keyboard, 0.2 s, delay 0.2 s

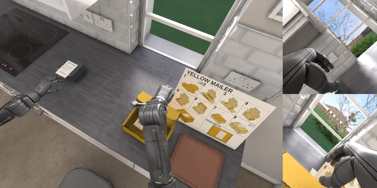R 115 581 322, 16 94 31, 43 -34 84, 34, tips 13 16 104, 17 62 105, 3 63 105, -10 63 102, -23 65 92. L -389 702 442, 42 68 61, -39 74 -55, 30, tips 13 -18 105, 18 -60 105, 3 -61 105, -11 -62 102, -23 -63 91. Base. Camera 844, 5 87 49, 100 -5 0

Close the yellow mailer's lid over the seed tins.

L> a19 f28 w26 i5 q1 l3 x1
